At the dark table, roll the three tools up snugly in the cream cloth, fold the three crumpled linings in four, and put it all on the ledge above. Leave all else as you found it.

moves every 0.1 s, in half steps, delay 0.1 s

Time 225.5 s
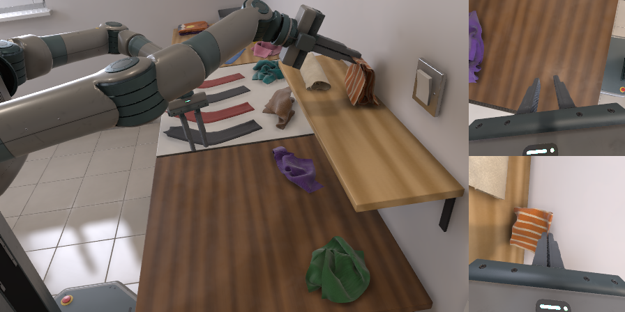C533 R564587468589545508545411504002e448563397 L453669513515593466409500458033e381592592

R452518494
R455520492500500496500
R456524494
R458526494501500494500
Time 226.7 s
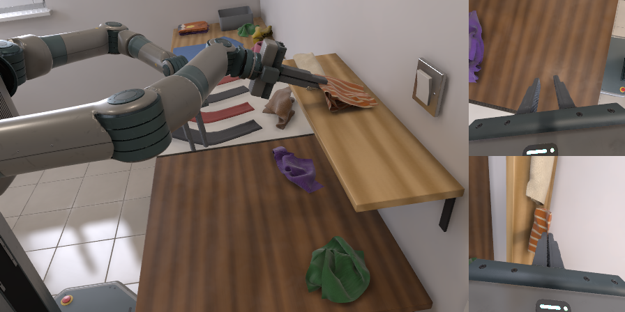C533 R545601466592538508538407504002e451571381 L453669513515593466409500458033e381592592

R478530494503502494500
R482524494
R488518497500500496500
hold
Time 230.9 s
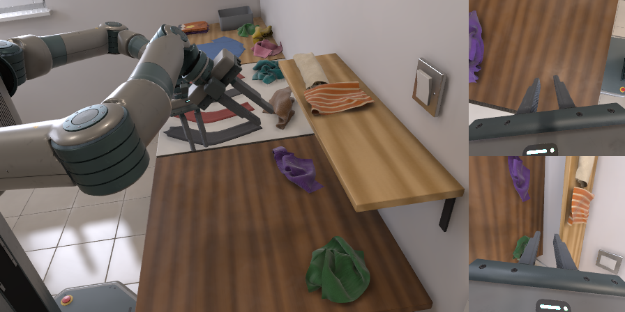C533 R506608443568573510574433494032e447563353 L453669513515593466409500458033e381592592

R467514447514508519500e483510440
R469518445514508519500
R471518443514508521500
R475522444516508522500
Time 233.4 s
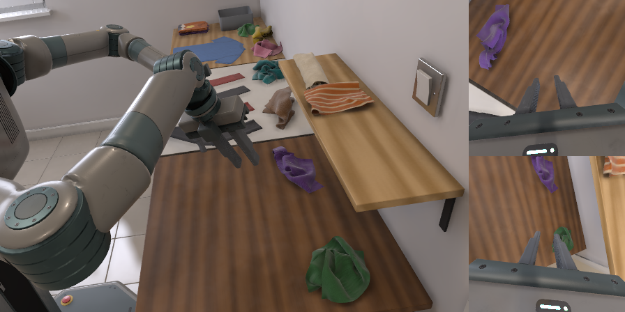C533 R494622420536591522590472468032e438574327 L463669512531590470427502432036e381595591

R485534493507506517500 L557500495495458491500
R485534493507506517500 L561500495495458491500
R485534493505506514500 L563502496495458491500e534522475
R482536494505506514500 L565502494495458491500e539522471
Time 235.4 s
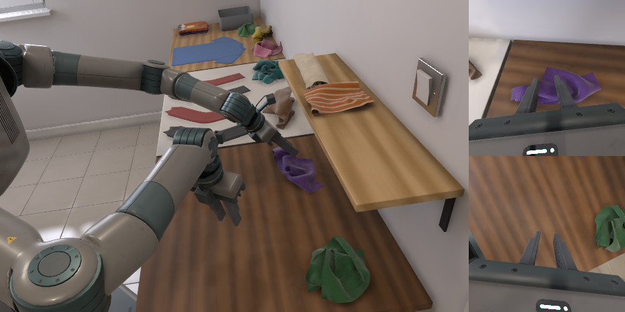C533 R480660417513596524587501450032e434593323 L529676508561576522535499406036e421615545

R482526498500514500500 L556532497497492506500
R486518499500510500500 L542528500497496506500
R490510501500506500500 L524516500
R494504501
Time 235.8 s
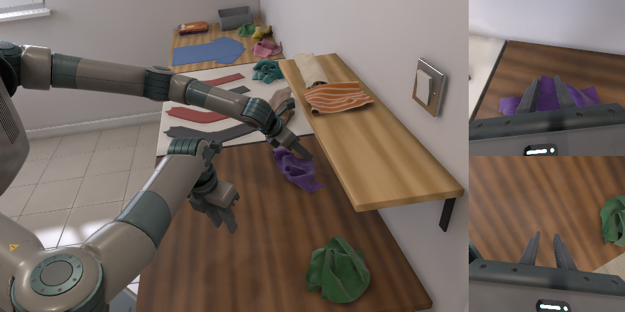C533 R477666416515596523582501443032e433597323 L541682507556579526542500409036e427614529

L502500500
hold
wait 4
R500498504
L496496504
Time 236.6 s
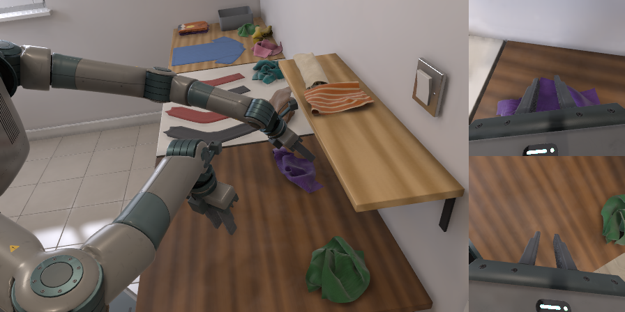C533 R476666416515596523582501443032e433597323 L542682507556579526542500409036e428614527

hold
hold
L498498500
hold
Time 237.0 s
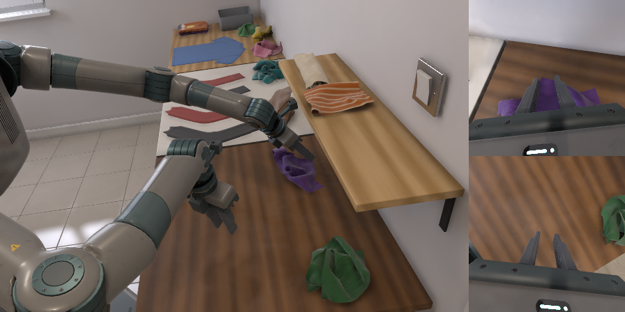C533 R477666417515596523582501443032e433597323 L542682507556579526542500409036e428614527

hold
L498502502
L500506502
L502514504
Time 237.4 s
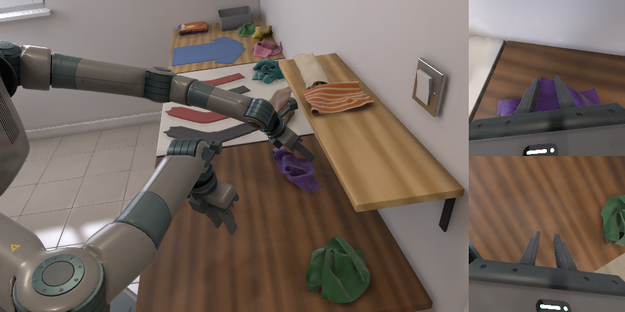C533 R477666417515596523582501443032e433597323 L542683507556579526542500409036e428614527

L504518502500498500500
L506522505
L506522503
L504520502
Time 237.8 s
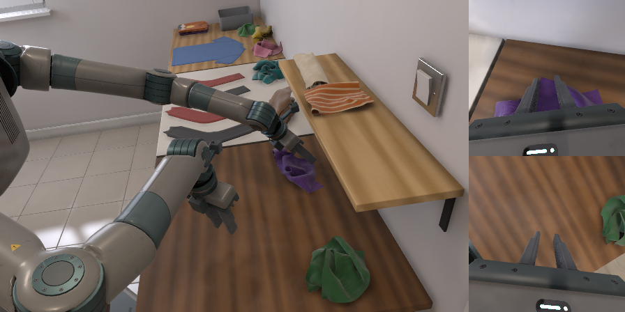C533 R477666417515596523582501443032e433597323 L543686508556579526542500409036e429615525

L502516502
L500508502500500500500
L500502502
hold
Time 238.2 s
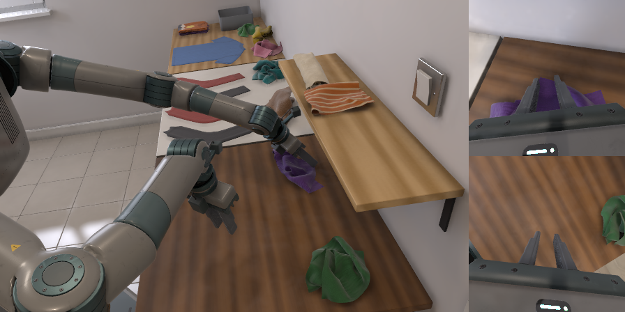C533 R477666417515596523582501443032e433597323 L544689508556579526543500410036e429616522

hold
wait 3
L498498500
L498500502
L498500502500500500495
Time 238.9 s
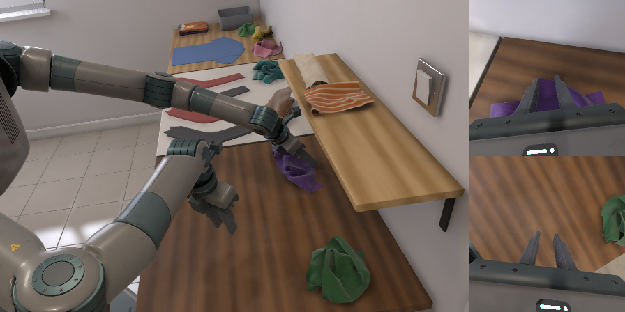C533 R477666417515596523582501443032e433597323 L544689508556579526543500410036e429616521

hold
hold
L498500502
L498500502500500500496
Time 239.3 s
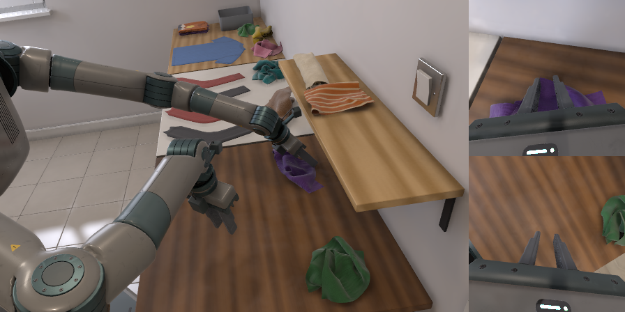C533 R477666417515596523582501443032e433597323 L545689508556579526543500409031e429616521

hold
hold
hold
L498500502500500500495
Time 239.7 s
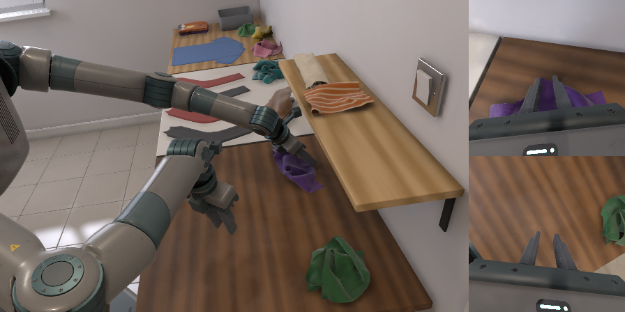C533 R477666417515596523582501443032e433597323 L545689508556579526542500409027e429616521

hold
L498500502500500500496
hold
L498502502
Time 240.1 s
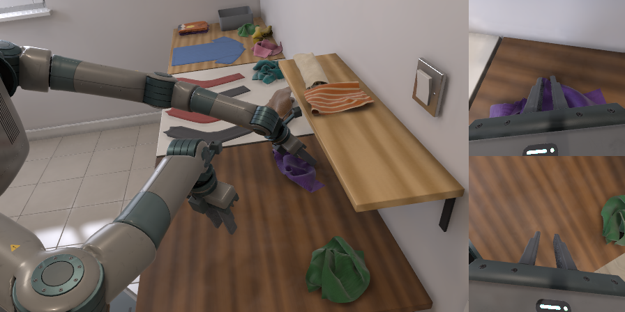C533 R477666417515596523582501443032e433597323 L545689508556579526542500409018e429616520

hold
L496500502498500500495
hold
L496502502500500500496
L498502502
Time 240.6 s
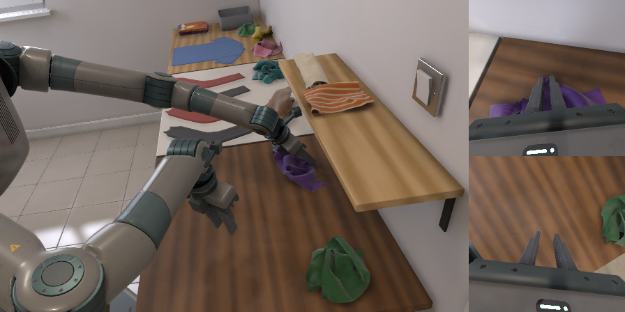C533 R477666417515596523582501443032e433597323 L545689508556579526542500409008e429616521

L498502502500500500497
hold
L496502502
hold
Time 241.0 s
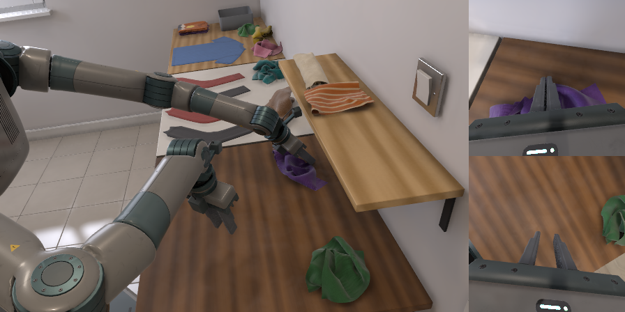C533 R476666417515596523582501443032e433597323 L545689508556579526542500409002e429616520

hold
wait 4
L498502502
hold
hold
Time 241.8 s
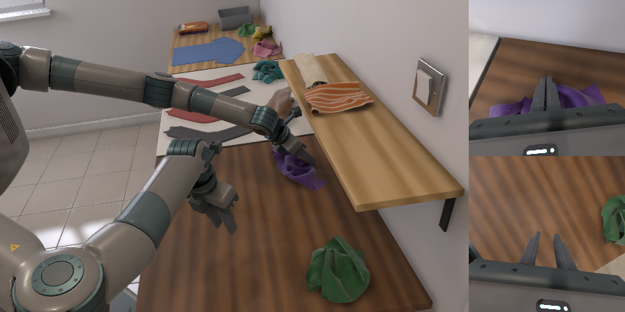C533 R476666417515596523582501443032e433597323 L545689508556579526542500409002e429616521

L496502502
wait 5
L496504502
hold
hold
L496502502
hold
hold
L496504502
hold
hold
L496502502
hold
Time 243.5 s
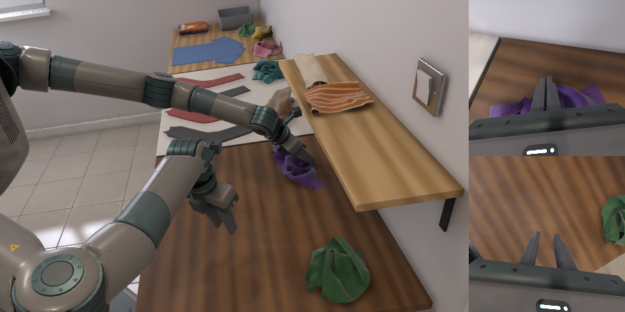C533 R477666417515596523582501443032e433597323 L545689508556579526542500409002e429616520

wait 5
L496504502
hold
hold
L496502502
hold
hold
L496504502
hold
hold
L496502502
hold
hold
hold
L496504502
hold
L496502502
hold
hold
hold
L496504502
hold
hold
L492488501502500496500
L484478501505500492500
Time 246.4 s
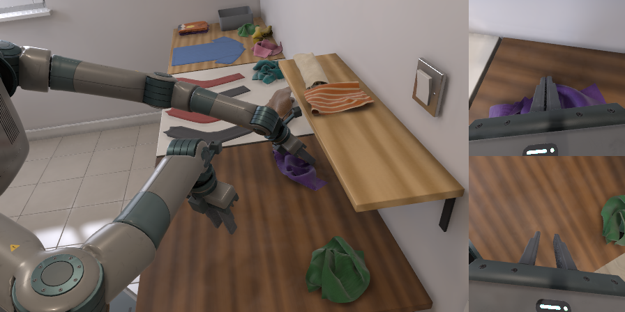C533 R476666417515596523582501443032e433597323 L545689508556579526542500409002e429616520

L472462499507500489500
L458450494507500487500e482492565
L434446492505500488500e479484578
L413448486503500490500e474484584
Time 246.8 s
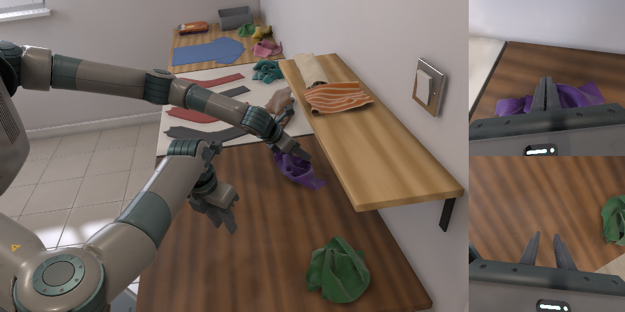C533 R477666417515596523582501443032e433597323 L541684508561574529542500409002e427617528

L397452483
L389452480
L388450478498502504500
L388448478497502510500
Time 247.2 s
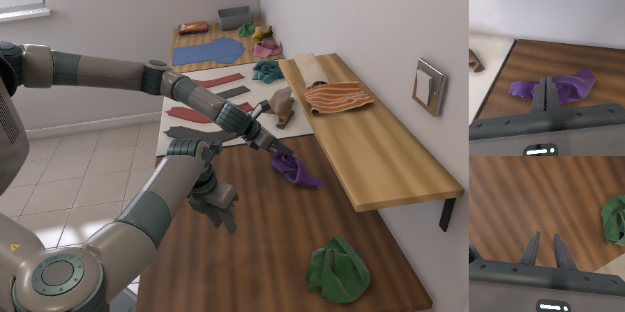C533 R477666417515596523582501443032e433597323 L525676505564572529542500409002e422614543

L390446476495502514500
L394444476495504514500e486474541
L402440475495504516500
L410436476494504518500
